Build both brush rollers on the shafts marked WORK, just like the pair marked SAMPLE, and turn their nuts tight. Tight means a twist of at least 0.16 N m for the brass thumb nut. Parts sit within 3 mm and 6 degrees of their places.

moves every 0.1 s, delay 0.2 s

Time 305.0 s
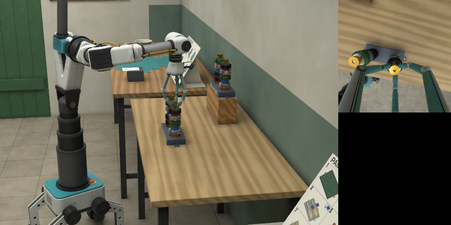C520 R507684776500600500462500408023t500483698i516509698m485511699e430617731

R498498502500581500500
R498498502500581500500e500495501
R499498502500581500500
R499498502500581500500i479491492m515485492
R499498502500581500500e500494501
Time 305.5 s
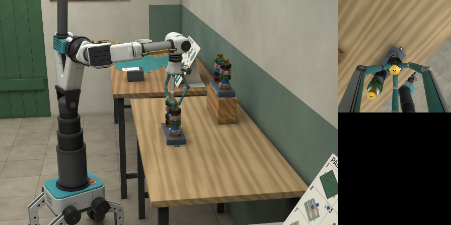C520 R507684776500600500400500491023t500482698i516508699m486511699e430615731

R499498502500581500500
R499498502500581499500
R499498502500581499500e499493502
R499498502500581500500
R499498501500581500500
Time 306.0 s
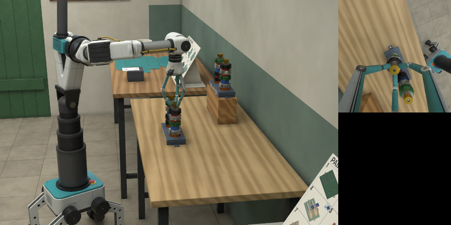C520 R507684777500600500446500584023t500482698i515508698m485510699e429611732

R500498501500582500500e500491502
R499498501500582499500
R499498501500577499500
R499498500500557499500
Rt500515495i481491493m517486493
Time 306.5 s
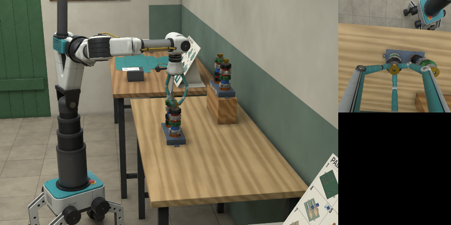C520 R507684777500600500550500587023t500482698i515509698m484509699e429607733

R499498500501514500500
hold
hold
hold
hold
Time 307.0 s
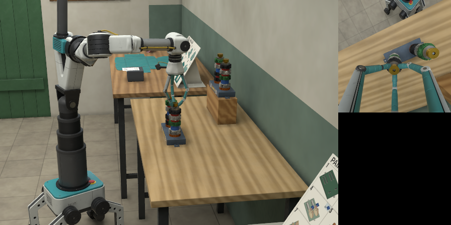C520 R507684777500600500573500569023t500482698i514509698m484510699e429605733

hold
hold
R499498500
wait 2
R499498500500497500500t500507498i491495497m509493497
R499498500500492500500t500499500i499500500m500500501e502506499
R499498500500481500500i501500500m499500500
R499498500500468500500t500499500i501501500m499501500
R499498500500452500500t500498500i501500499m498501499
R499499501499439500500t500498500i501500500m498502500e502511497
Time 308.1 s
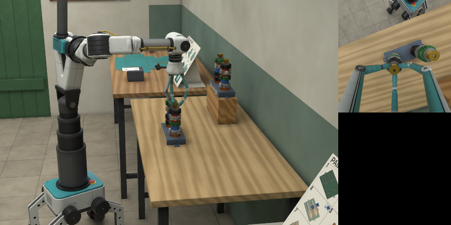C520 R507684777500600500560500580027t500480699i517511699m483510699e429607733

R499499501499430499500t500498500i502501500m498501500
R499499501500426499500i503502500m498501500
R498498500500424500500t500498500i503502500m498501500e501511497
R498498501500424500500m498501500
R498498501499423500500t500498501i502500501
